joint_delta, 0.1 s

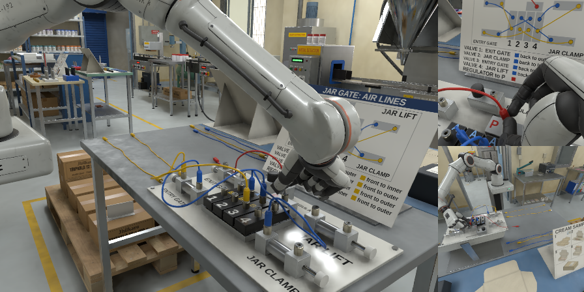R joints 56 65 62 32 82 -94, 583 -409 77, 3 60 -80, 100 -4 1, 0, tips 25 53 154, 26 79 157, 9 64 89, -14 61 79, -32 60 72. Torso joints 582. Base. Camera -2 -849 390, 63 72 -29, 76 -65 2

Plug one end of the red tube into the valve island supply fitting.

R502506491495502501501t503521488i505477485m500500500r500500500l501500500 B500500500
